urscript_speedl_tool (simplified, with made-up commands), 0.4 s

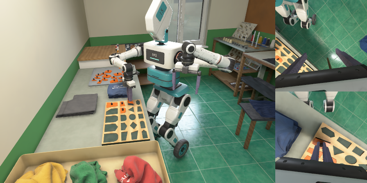R -91 699 1225, 0 100 0, 49 0 -87, 13. L 268 515 994, 0 100 0, 88 0 -48, 128. Base. Camera 1529, -2 46 89, 100 4 0

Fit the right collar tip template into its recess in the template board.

right: speedl(in_tool([0.001, 0.000, 0.041, 0.00, 0.00, 0.00]), a=5)
right: rq_move(242)
left: speedl(in_tool([0.000, 0.000, 0.000, 0.00, 0.00, 0.00]), a=5)
left: rq_move(0)
set_base([0.000, 0.000, 0.000])
